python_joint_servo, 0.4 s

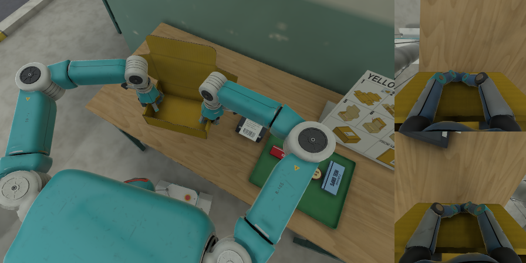R joints 96 45 -82 97 100 -83 -65, 464 -123 945, 0 -1 -100, -72 70 0, 13, tips 0 -7 120, 7 0 121, 0 19 118, -19 0 118. L joints 91 46 -75 98 95 -88 -63, 466 130 945, 1 1 -100, 69 72 1, 12, tips 0 6 122, 7 0 121, 0 -19 119, -20 0 119. Torso joints 394. Base. Camera 132 -185 1632, 36 14 -92, 28 -96 -4
right.servo_j([1.679, 0.789, -1.433, 1.691, 1.750, -1.455, -1.141])
right.gripper.move(0.013)
right.move_thumb(0.000, -0.007, 0.120)
right.move_index(0.007, 0.000, 0.121)
right.move_middle(0.000, 0.019, 0.118)
right.move_ring(-0.019, 0.000, 0.118)
left.servo_j([1.584, 0.795, -1.309, 1.707, 1.665, -1.539, -1.104])
left.gripper.move(0.012)
left.move_thumb(0.000, 0.006, 0.122)
left.move_index(0.007, 0.000, 0.121)
left.move_middle(0.000, -0.019, 0.119)
left.move_ring(-0.020, 0.000, 0.119)
torso.move(0.394)
base.move(0.000, 0.000, 0.000)

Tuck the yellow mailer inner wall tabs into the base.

right.servo_j([1.679, 0.782, -1.429, 1.688, 1.752, -1.447, -1.140])
right.gripper.move(0.000)
right.move_thumb(0.002, 0.003, 0.114)
right.move_index(-0.009, -0.006, 0.111)
right.move_middle(0.006, 0.012, 0.115)
right.move_ring(-0.012, -0.006, 0.114)
left.servo_j([1.585, 0.787, -1.304, 1.702, 1.669, -1.532, -1.104])
left.gripper.move(0.000)
left.move_thumb(0.002, -0.004, 0.115)
left.move_index(-0.011, 0.008, 0.110)
left.move_middle(0.006, -0.011, 0.115)
left.move_ring(-0.011, 0.006, 0.114)
base.move(-0.001, -0.001, 0.018)
